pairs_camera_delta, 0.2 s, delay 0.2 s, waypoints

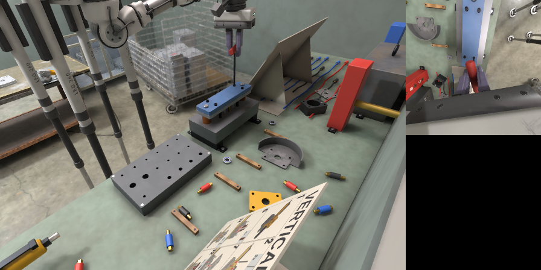R 99 -262 714, 8 79 61, -91 -20 37, 16. Base. Camera 1343, -5 -78 -62

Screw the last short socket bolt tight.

position x=+1 y=-10 z=-10 rotation rx=+0.0 ry=-0.2 rz=-0.1 grip=-16 | base forward=+1 left=+0 turn_left=+0.0
